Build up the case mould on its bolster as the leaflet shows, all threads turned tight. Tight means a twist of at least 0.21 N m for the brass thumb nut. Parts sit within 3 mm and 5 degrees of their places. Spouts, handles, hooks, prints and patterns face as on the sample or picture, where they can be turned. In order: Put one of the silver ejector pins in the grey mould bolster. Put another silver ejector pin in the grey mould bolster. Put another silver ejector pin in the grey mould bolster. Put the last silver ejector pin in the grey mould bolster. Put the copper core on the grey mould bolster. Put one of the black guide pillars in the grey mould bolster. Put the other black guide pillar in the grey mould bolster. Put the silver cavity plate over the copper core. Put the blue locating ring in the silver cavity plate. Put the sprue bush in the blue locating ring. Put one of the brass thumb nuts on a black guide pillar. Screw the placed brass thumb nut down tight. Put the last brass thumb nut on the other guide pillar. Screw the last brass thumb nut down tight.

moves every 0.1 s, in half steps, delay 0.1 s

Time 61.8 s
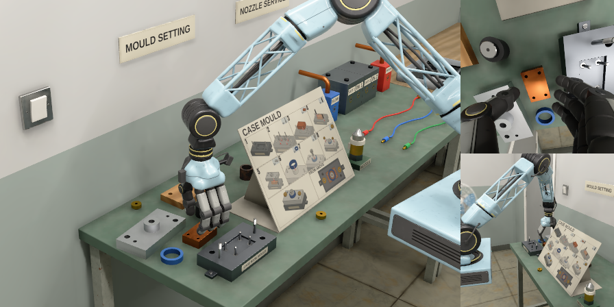C528 R487743625500600500569500428066t500454676i530543678m500544678r470543678e576604650

R501508502500456500500
R500516500500476500500
R500524500
R502518499
hold
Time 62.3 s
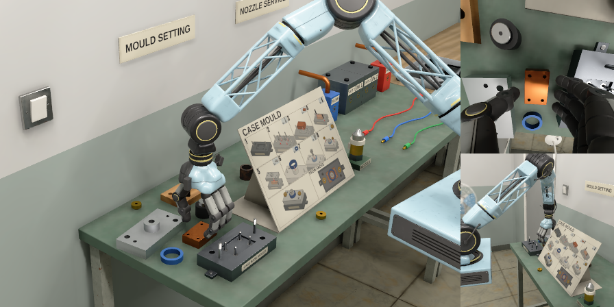C528 R487747625500600500583500444066t500454676i530543678m500544678r470543678e575607653

hold
hold
R498514501
R497526500
R497528500
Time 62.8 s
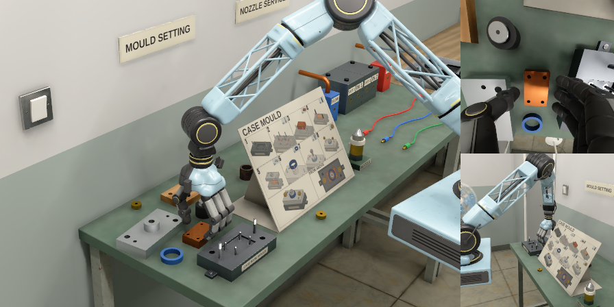C528 R487750625500600500583500444066t500454676i530543678m500544678r470543678e574609653

R498522501
R501512502
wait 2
Rr500502500
Rt500502500i500498500m500498500r500499500
Rt500505500i500495500m500495500r500495500
Ri500495500
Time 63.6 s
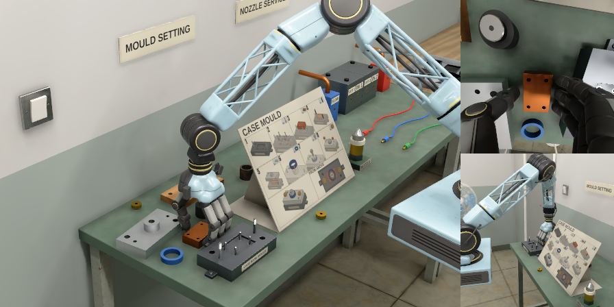C528 R487753625500600500583499444065t500454676i530542678m500543678r470541678e573611653

Rt500505500i500495500m500495500r500495500
Rt500505500i500494500m500495500r500495500
Rt500505500i500494500m500495500r500495500
Rt500505500i500494500m500495500r500495500
Rt500500499i500499500m500495500r500500499
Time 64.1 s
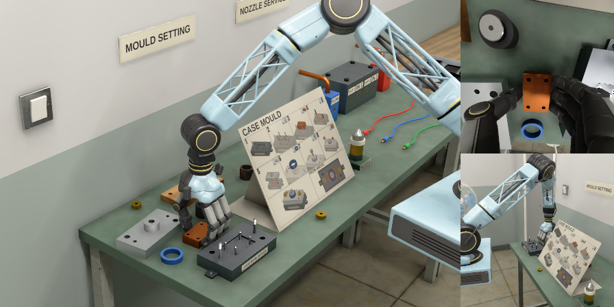C528 R487753625500600500583500444051t500461676i530535679m500535678r470535678e573610653

Rt500505499i500497499m500498499r500497499
Rt500516496i500492498m500493498r500492498
Rt500526493i500486496m500488497r500486497
Rt500528491i500485496m500486496r500485496
Ri500484496m500485496r500484496
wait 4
R500496500
hold
hold
R500474500498502501500
R505448496498504501500
R525422480500506500500
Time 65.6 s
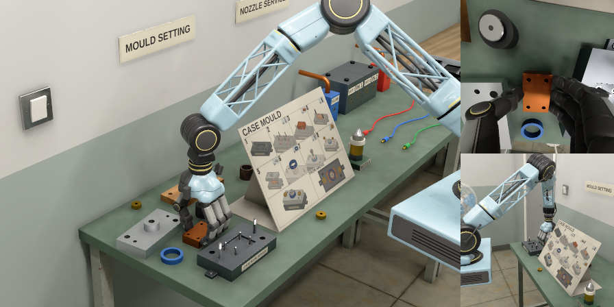C528 R487750625500600499582500443048t500463676i530534678m500534678r470534678e575608653

R551408461500506500500
R573424441500506500500
R587454432500506500500
R581482435500504500500
R566496448500504500500
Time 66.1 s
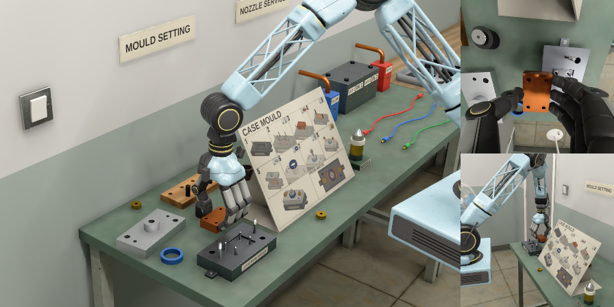C528 R503734612499600500579501439048t500463675i530534678m500534678r470534678e589590644

R543508467
R522514483e495498486
R509510495
hold
hold
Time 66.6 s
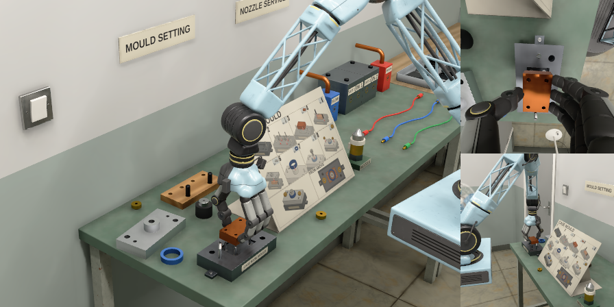C528 R511737605499600500578501438048t500463676i530534678m500534678r470533678e589588641

hold
hold
hold
R500496500
R499500498500500497500
R499504498
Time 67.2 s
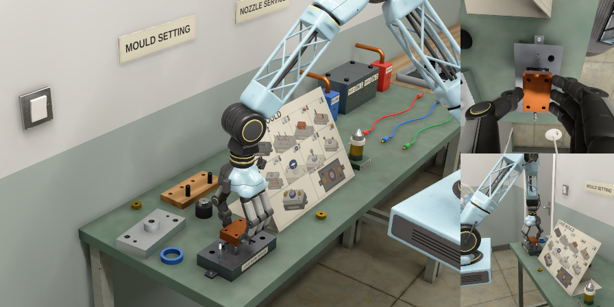C528 R511737606499600500578500438048t500463676i530534678m500534678r470533678e588589641

R500506500
R501504502
R501504502
R500504500
R500504500
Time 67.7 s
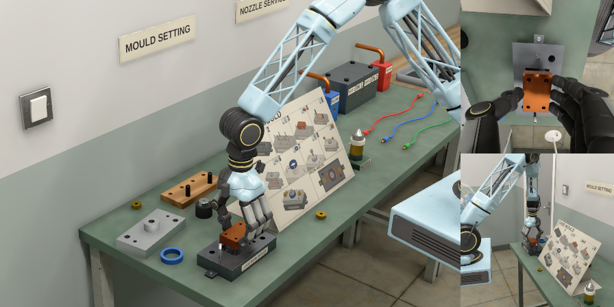C528 R511740605501600500578499438048t500463676i530534678m500534678r470533678e586590641

R501504502
R501504502
R502504499
R502504499
R500504500
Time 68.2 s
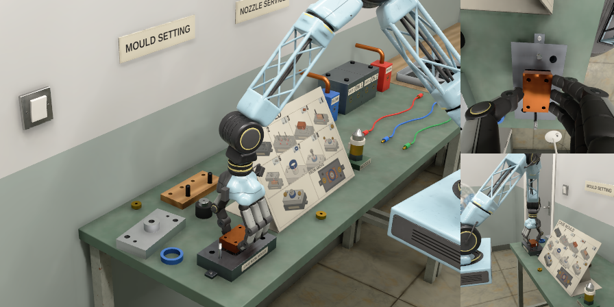C528 R511743605501600500578499438048t500463676i530534678m500534678r470533678e585592641

R500504500
R500504500
R503504500
R501502502
hold
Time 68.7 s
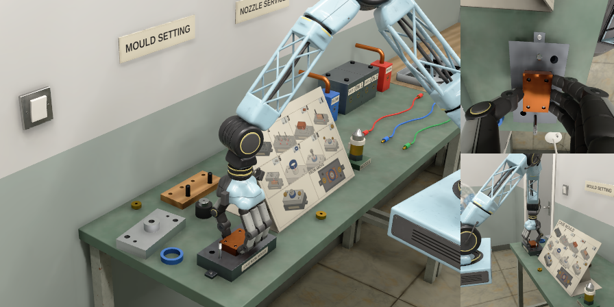C528 R511746605501600500578499438048t500463675i530534678m500534678r470533678e584593641

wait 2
R502498499t500514497i500492499m500493499r500492499
Rt500501500i500499500m500499500r500499500
R502496499t500499500i500501500m500501500r500501500
hold
Rt500500499i500501500m500501500r500501500
R501498502i500501500m500501500r500501500
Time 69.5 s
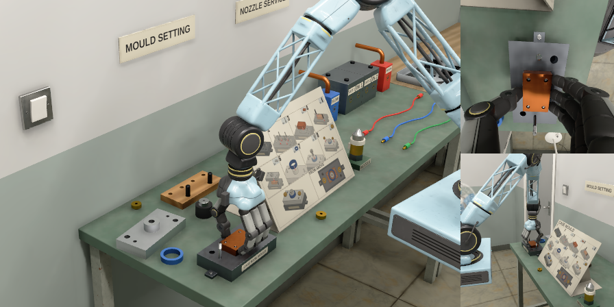C528 R511745605500600500578499438052t500460676i530535678m500535678r470535678e584593641

Rt500496500i500505500m500505500r500505500
Rt500494500i500506500m500506500r500506500
hold
R500498500t500498500
R500490500
R500482500
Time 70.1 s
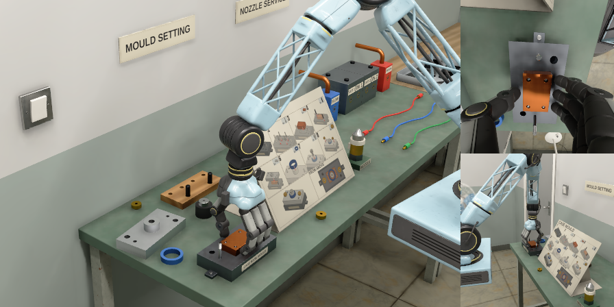C528 R511745605501600500578499438062t500455675i530541678m500541678r470541678e584592641

R500486500
hold
hold
hold
hold
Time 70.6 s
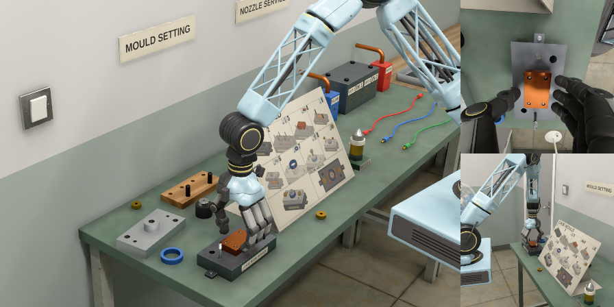C528 R511743605500600500578499438063t500455675i530541678m500541678r470541678e585591641

Rt500498502i500505501m500503501r500505501
Rt500486504i500520501m500515503r500520502
Rt500469504i500550497m500532503r500550497
Rt500459500i500568484m500541500r500568484
Rm500534497r500552483
Rt500482497i500528486m500519496r500529486
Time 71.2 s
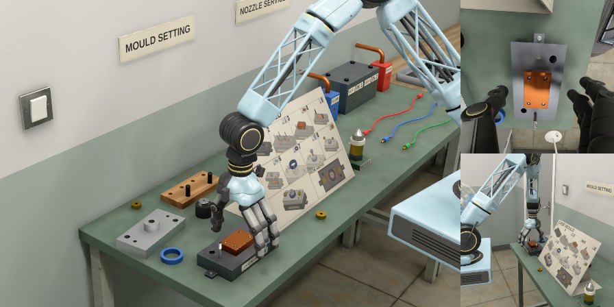C528 R511743605500600500578499438143t500418679i530608669m500583680r470607669e585591641

Rt500489497i500513492r500513492
Rt500494498i500509494r500509493
Ri500507494r500507494
R500490500501506502500t500502499m500497500
R500478500503514503500t500506499m500493500
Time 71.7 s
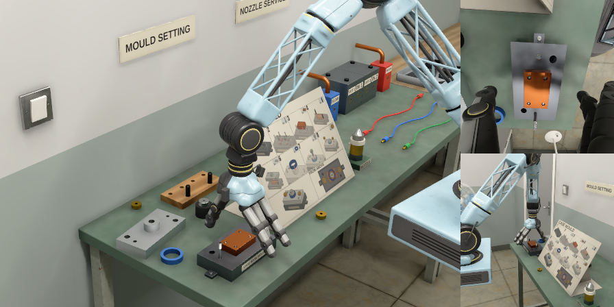C528 R511742606500600500577500436152t500409676i530621660m500590678r470624658e586591641

R501466502501528507500t500509499m500491500
R501462504501548513500t500510500m500490500
R501462510500562516500t500510500m500490500
R495466512499568517500t500508500m500490500
R492476518497568518500t500507500m500489500
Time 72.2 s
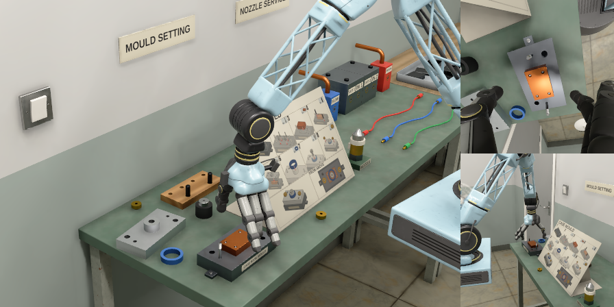C528 R511733607489599503540507409127t500423676i530619662m500573678r470625657e595581631

R490484525495568518500t500506500m500489500
R490490528492566518500t500506500m500489500
R488496532492566518500t500507499m500489499
R486500533489566518500t500508499m500489499
R481500533488566516500t500508499m500489500
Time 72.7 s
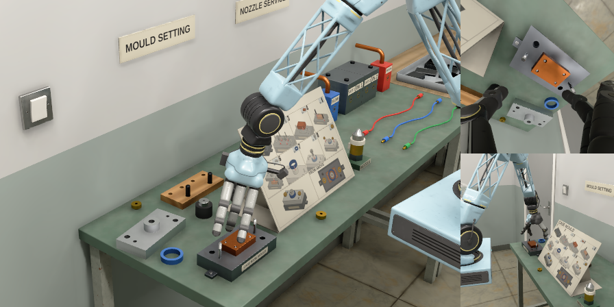C528 R507731615476597506476500403100t500433676i530619662m500556678r470625657e599576621

R478502535485568516500t500508500m500489501
R473502536483566514500t500509500m500489500
R472502541482566513500t500510500m500488500
R469502543481566511500t500510500m500488500
R469502540482566510500t500509500m500488500
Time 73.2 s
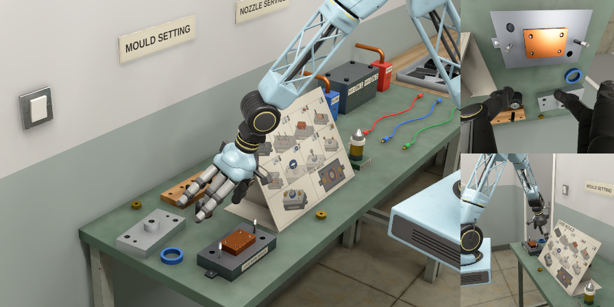C528 R499732626469595508424481438071t500445676i530619662m500539678r470625657e596577617

R469502538481566509500t500509500m500488500
R472502535480566507500t500510500m500489500
R473502536478566506500t500511500m500490500
R475502535480566504500t500512500m500495500
R478502538479566503500t500512500m500496500
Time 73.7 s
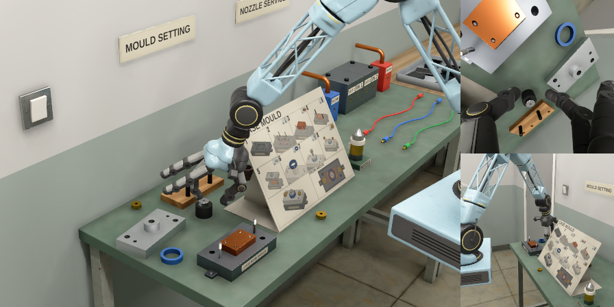C528 R492732635470595510405470500042t500459676i530619662m500524678r470625657e590581615

R478502538479566500500t500512500
R477500541480566499500t500512500
R479502540482566497500t500504499m500493498r500499501
R480502544483566496500t500515495i500502498m500475490r500495505
R480502547483566493500t500502500i500505495m500501500r500501500e463530485
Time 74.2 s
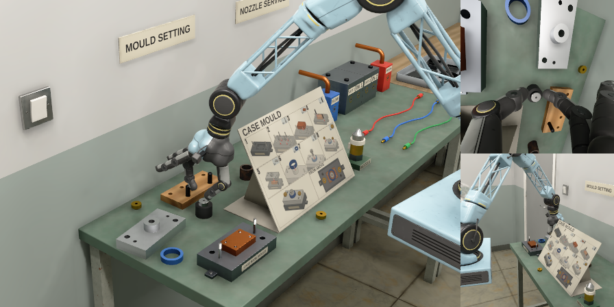C528 R486733647478597509424477561017t500473675i530619662m500514675r470623658e582587614

R480502547485568492500t500503500m500502501r500501499e460534485
R481502548488568492500t500499502i500505496m500514505
R482504555489568491500t500500501r500501499
R482504558491568489500i500505496r500503497
R481506554492566488500i500504496
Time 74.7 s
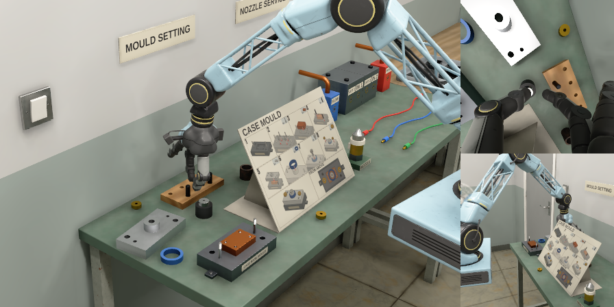C528 R481734661492599507477492597022t500476676i530622659m500521678r470622659e570598613

R482510550496556490500
R484514549499540493500
R486520542500522497500
R491522529500508500500
R498518515
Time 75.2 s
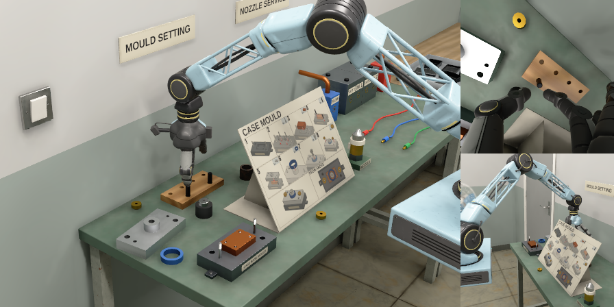C528 R477738672501600505509495599023t500476676i530625657m500522678r470622659e561609616

R500508506
hold
hold
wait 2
R501514502
R501530502
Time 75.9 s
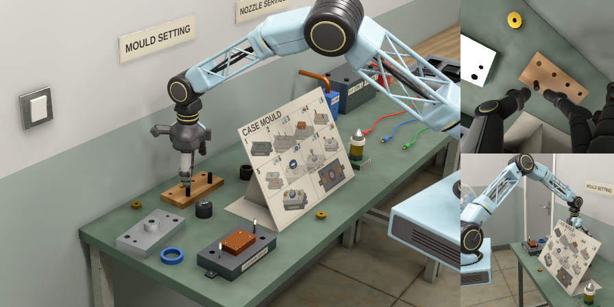C528 R477739673500600506509494599023t500476676i530625656m500522678r470622659e560610617

R501534502
R498526501
R500512500500500500500
hold
hold
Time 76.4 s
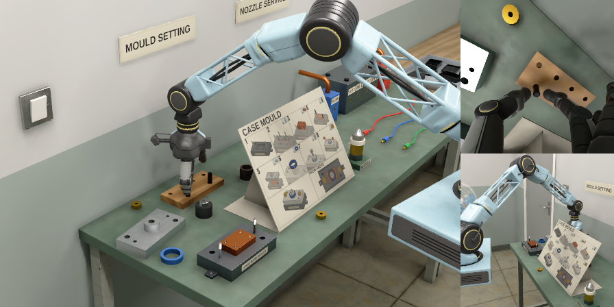C528 R477746673500600506509494599023t500476676i530625656m500522678r470622659e559613618

Rt500501500m500498500r500502498
Rt500504500m500495500
Rm500495500
Rt500504500m500495500
R500500500t500504500m500495500
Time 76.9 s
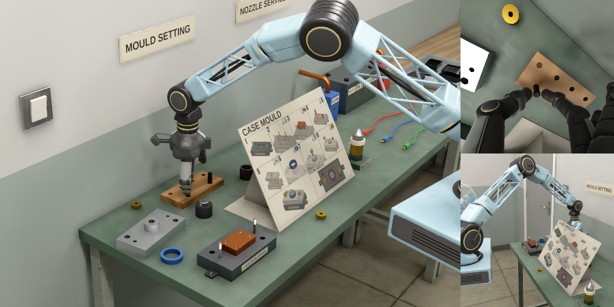C528 R477746673500600506509494599014t500479676i530625656m500517678r470621660e559613617

Rt500504500m500495500
Rt500499500m500499500
Rt500514494i500496503m500478489r500501499
Rt500528485i500493506m500458473r500498502
Rt500538477i500493506m500447459r500494505
Ri500492506r500492506
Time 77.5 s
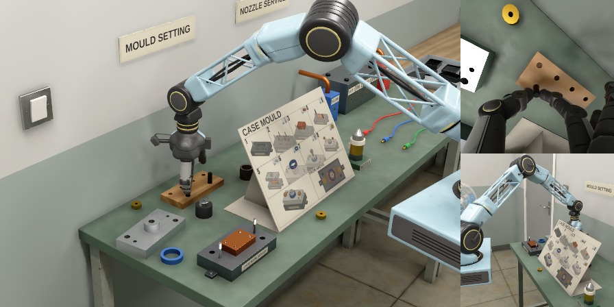C528 R477746673500600506509494599007t500483675i530620660m500513677r470619662e559613617

Ri500492506r500492506
Rt500535479i500492505r500494505
Ri500492505m500447460r500494504
Ri500492505r500496503
R500496500i500492505r500498501
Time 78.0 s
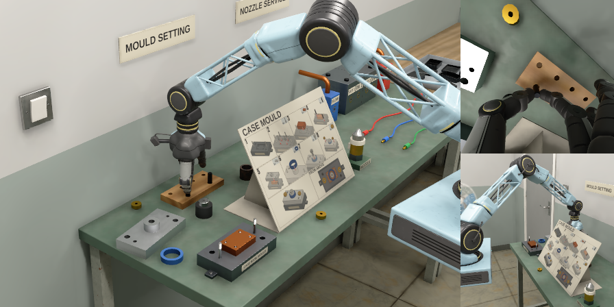C528 R477746673500600506509494599006t500484674i530608669m500513677r470608671e559613617

R500484500i500492505
R500470500i500491504
R502460499i500492504
R503452492500502500500
R511446461499504498500
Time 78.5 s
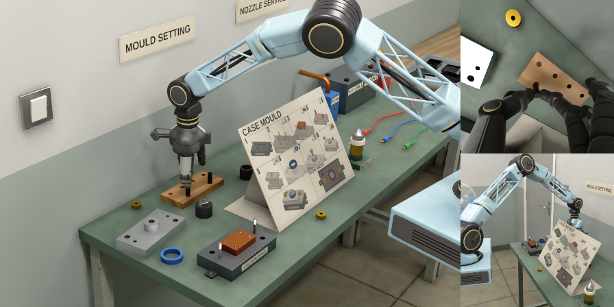C528 R477739673500600506509494599006t500484674i530596675m500513677r470603673e561609616

R518444426499506498500
R523460395500508500500
R529484379500508500500
R530498373500506500500e531468420
R531502372500506497500e529474421
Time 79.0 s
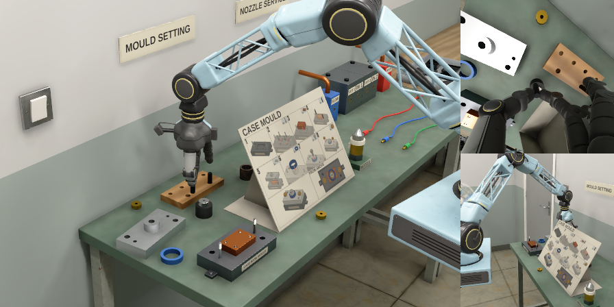C528 R483730648500600505515495599006t500484674i530595676m500513677r470603673e571597599

R531504372500506497500e529476430
R530504373499506498500e530478434
R530506376499506498500
R529508379500506500500
R525512395500504500500
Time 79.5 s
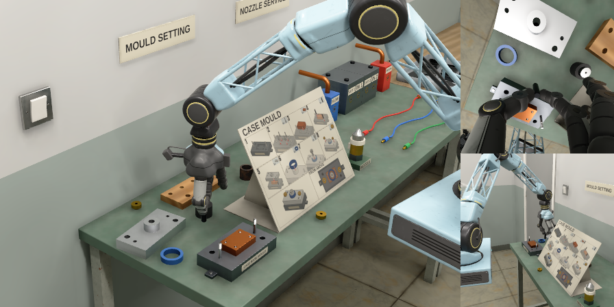C528 R491731614501600506521494598006t500484674i530595676m500513677r470603673e579591580

R521518415499504498500
R512522447
R506524473
R502514493
hold
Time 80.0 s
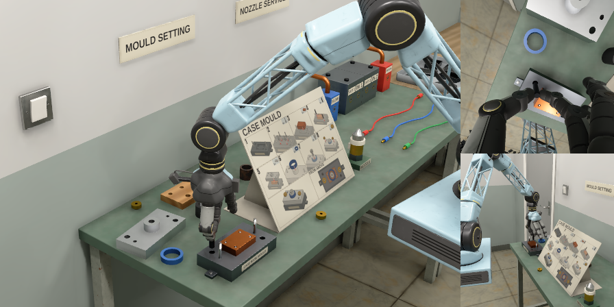C528 R495737598502600506523494597006t500484674i530595676m500513677r470603673e580592574

hold
R500500500
R500504500503500500500
R500508500507500499500
R500510500
